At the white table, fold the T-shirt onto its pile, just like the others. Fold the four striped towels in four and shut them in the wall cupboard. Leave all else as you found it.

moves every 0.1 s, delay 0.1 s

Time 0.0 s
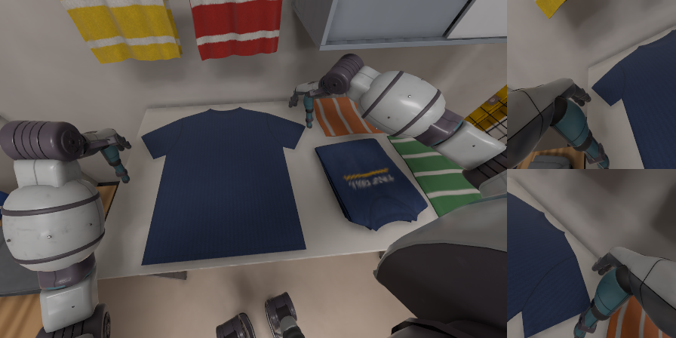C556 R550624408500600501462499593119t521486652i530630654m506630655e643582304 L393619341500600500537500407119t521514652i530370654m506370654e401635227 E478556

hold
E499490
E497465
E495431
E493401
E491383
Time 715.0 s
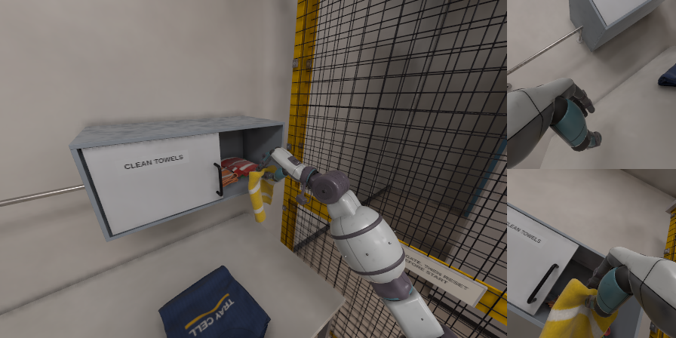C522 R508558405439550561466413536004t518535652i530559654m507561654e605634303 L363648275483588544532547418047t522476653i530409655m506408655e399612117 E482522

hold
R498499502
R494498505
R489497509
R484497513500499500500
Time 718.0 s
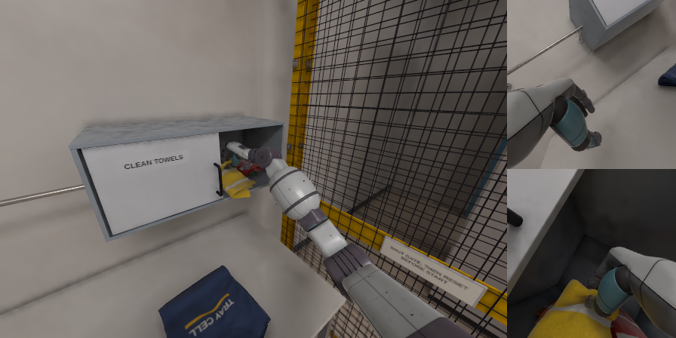C522 R464570455442570541451429551004t518535653i530558653m507560654e566607340 L363648275482588544532547418047t522476653i530409655m506408655e399612117 E482522

R488509516496500496500t507534489
R491504512498500497500
R494503507498501498500
R497501503
R499499501500500499500
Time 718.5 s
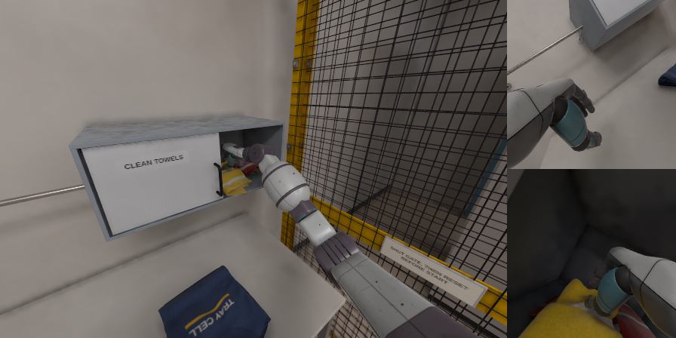C522 R460573460445575538448434554004t518535653i530558653m507560654e560602343 L363648275482588544532547418047t522476653i530409655m506408655e399612117 E482522

Rt507534488
hold
R500501500
R499501501
R498500502
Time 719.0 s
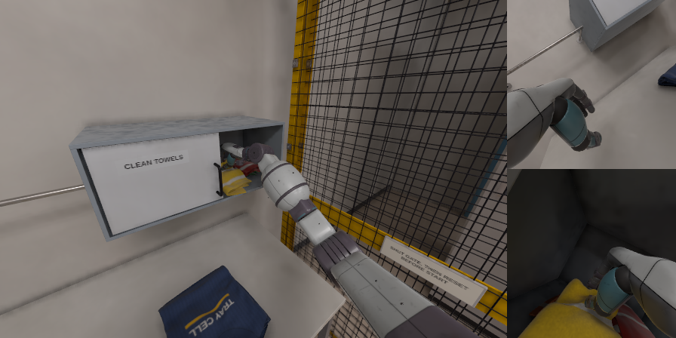C522 R460573460446575538447435554004t518535653i530558653m507560654e560602344 L363648275483588544532547418047t522476653i530409655m506408655e399612117 E482522

R497500505
R495500508
R493501510
R492500510
R492500510
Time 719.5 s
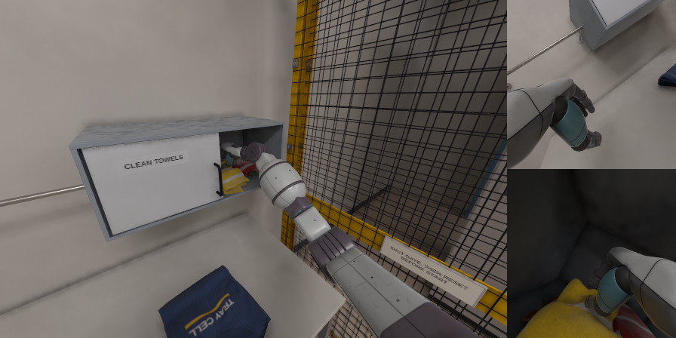C522 R457573464446575538447435554004t518535653i530558653m507560654e556598345 L363648275482588544532547418047t522476653i530409655m506408655e399612117 E482522

R493501510
R493501510
R493500510
R494500508
R496500505
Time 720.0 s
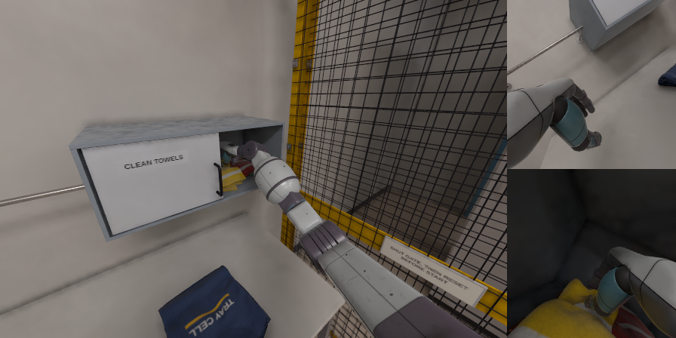C522 R453574470446575537447435554004t518535653i530558653m507560654e550594347 L363648275482588544532547418047t522476653i530409655m506408655e399612117 E482522

R498499503
hold
hold
hold
R499500502
R498500503
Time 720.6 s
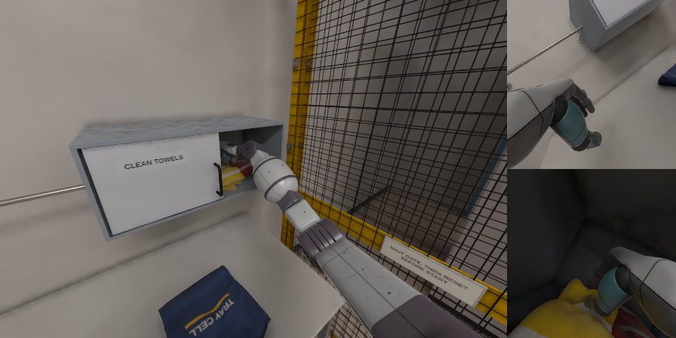C522 R453573470446575538447435554004t518535653i530558653m507560654e549593347 L363648275483588544532547418047t522476653i530409655m506408655e399612117 E482522

R495500506
R493501508
R492501510
R492500510
R493499511
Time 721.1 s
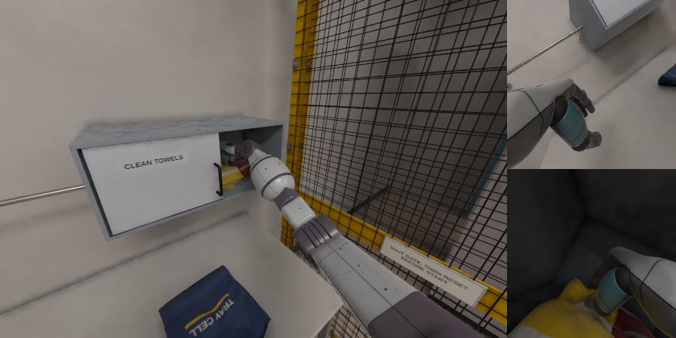C522 R449574474446575537447435554004t518535653i530558653m507560654e544589349 L363648275482588544532547418047t522476653i530409655m506408655e399612117 E482522

R493500510
R494500507
R497501504
R499501502
R500499501
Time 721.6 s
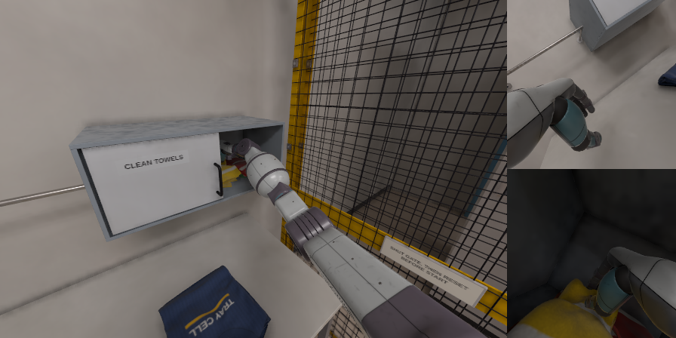C522 R447574478446575537447435554004t518535653i530558653m507560654e540585350 L363648275483588544532547418047t522476653i530409655m506408655e399612117 E482522

hold
hold
R501500498
R503500495
R507500491
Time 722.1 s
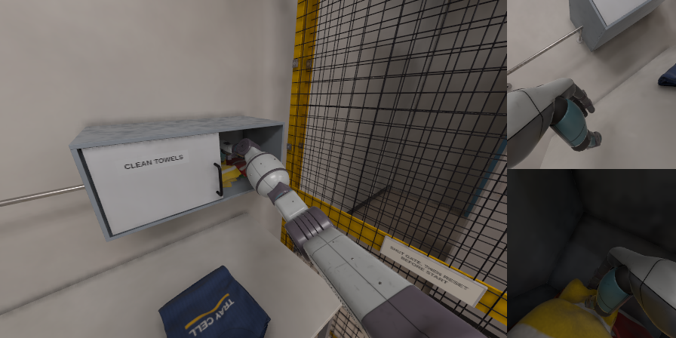C522 R447574478446575538447435554004t518535653i530558653m507560654e541586350 L363648275483588544532547418047t522476653i530409655m506408655e399612117 E482522

R510501488
R511501486
R510500485
R511500485
R511500485
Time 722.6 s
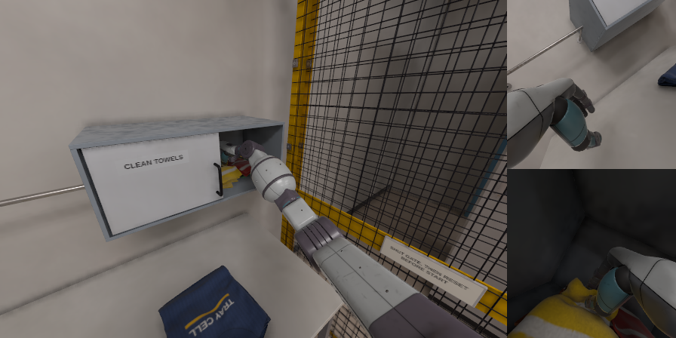C522 R452574471446575538447434554004t518535653i530558653m507560654e550595347 L363648275483588544532547418047t522476653i530409655m506408655e399612117 E482522

R511500485
R511500485
R511501486
R510501487
R507500490
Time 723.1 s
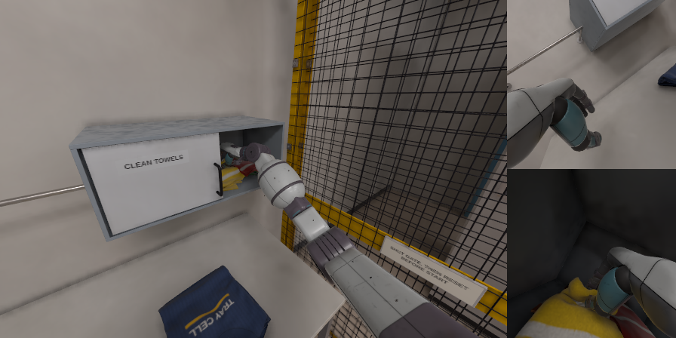C522 R459574462446575538447434554004t518535653i530558653m507560654e558601344 L363648275483588544532547418047t522476653i530409655m506408655e399612117 E482522

R505500493
hold
hold
hold
hold
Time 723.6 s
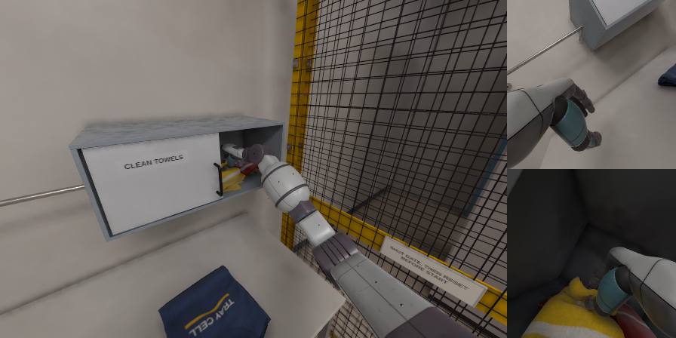C522 R460574460446575538447435554004t518535653i530558653m507560654e560602343 L363648275483588544532547418047t522476653i530409655m506408655e399612117 E482522

R500501500
R500502500500500499500
R500505500499501498500
R499507500499501498500
R499508500499501497500
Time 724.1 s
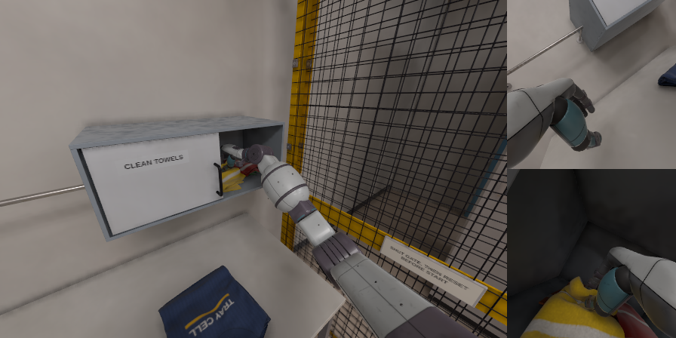C522 R460576460448576538446436555004t518535653i530558653m507560654e560602343 L363648275483588544532547418047t522476653i530409655m506408655e399612117 E482522

R500508500499501497500
R500506500499501498500
R500505500
hold
R500502501500500499500
hold
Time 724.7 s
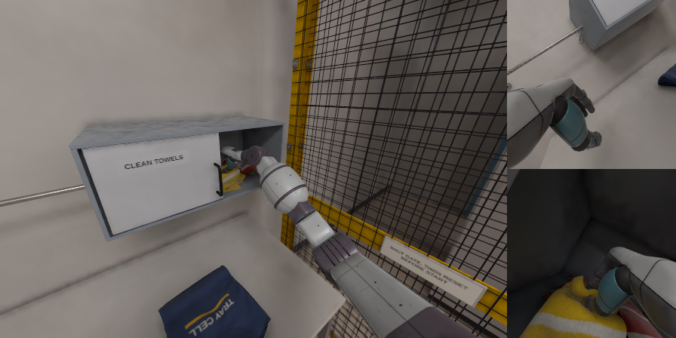C522 R460578460451578538445438556004t518535653i530558653m507560654e560602343 L363648275483588544532547418047t522476653i530409655m506408655e399612117 E482522

hold
R500503500
R500504500
R500505501
R500506501
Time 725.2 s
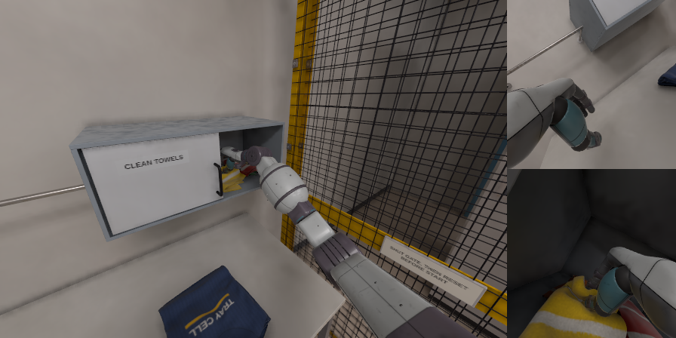C522 R460579460451578538445438556004t518535653i530558653m507560654e560603343 L363648275483588544532547418047t522476653i530409655m506408655e399612117 E482522

R500507500
R500507501
hold
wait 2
R500504499
R502503497
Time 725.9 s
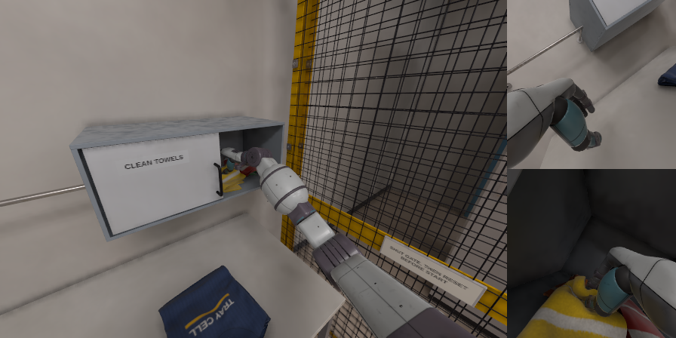C522 R460579460451578538445438556004t518535653i530558653m507560654e560603343 L363648275483588544532547418047t522476653i530409655m506408655e399612117 E482522

R505503494
R507504492
R508504490
R509503490
R510503490
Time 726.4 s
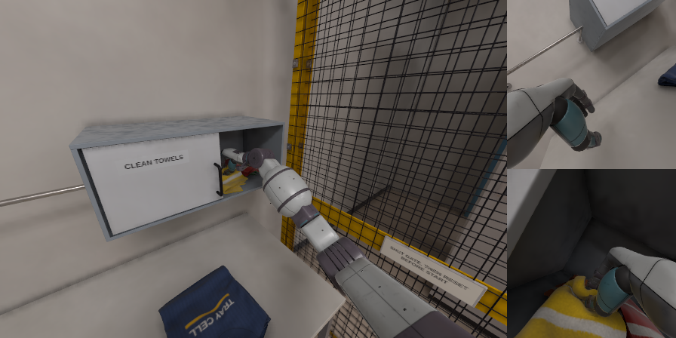C522 R463579456451578538445438556004t518535653i530558653m507560654e565606341 L363648275483588544532547418047t522476653i530409655m506408655e399612117 E482522

R510504490
R510505490499500500500
R510504490
R511505490
R511504490
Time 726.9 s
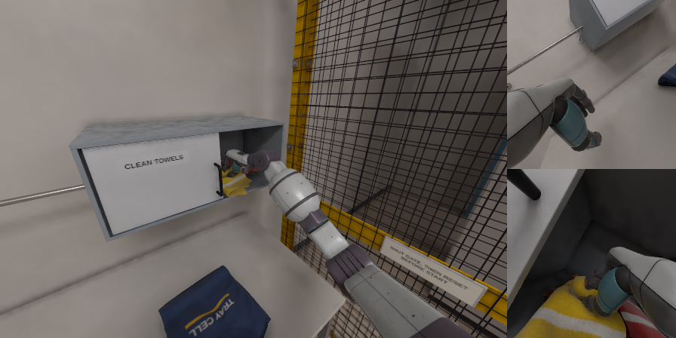C522 R469579450451578538445438556004t518535653i530558653m507560654e571610338 L363648275483588544532547418047t522476653i530409655m506408655e399612117 E482522

R511504490
R510505492
R507505494
R505505496
hold
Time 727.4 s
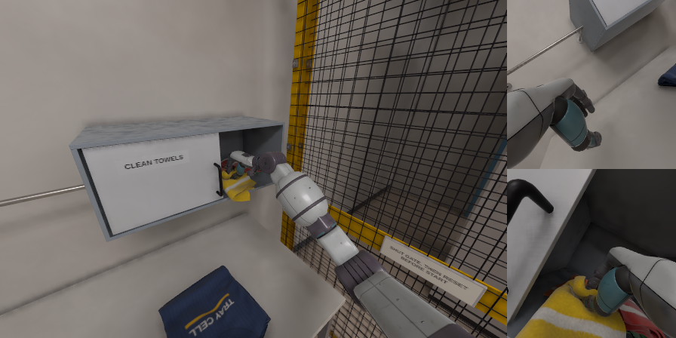C522 R473579446450578538445438556004t518535653i530558653m507560654e576612336 L363648275483588544532547418047t522476653i530409655m506408655e399612117 E482522

hold
hold
hold
hold
R502504499
R504504497
